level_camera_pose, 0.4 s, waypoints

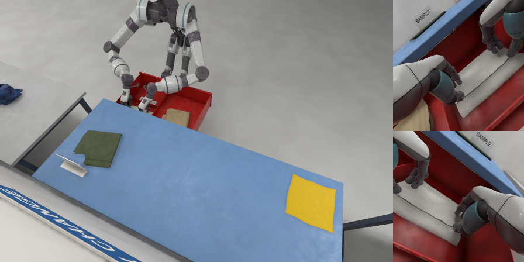R -648 1349 1154, -2 100 -4, -37 -5 -93, 22, tips 21 37 153, 30 79 155, 6 79 154. L -484 1351 1076, -3 100 -3, 60 5 80, 22, tips 21 -37 153, 30 -79 155, 6 -79 155. Base. Camera 2011, -1 84 54, 100 2 0
R338837538498600496463495407022t500500500i500500500m500500500 L379838519497600497560505580022t500500500i500500500m500500500 B500500500

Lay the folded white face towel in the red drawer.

R340840542502600507463507407028t500498500i500503500m500503500 L381840524504600506559493580028t500503500i500497500m500497500
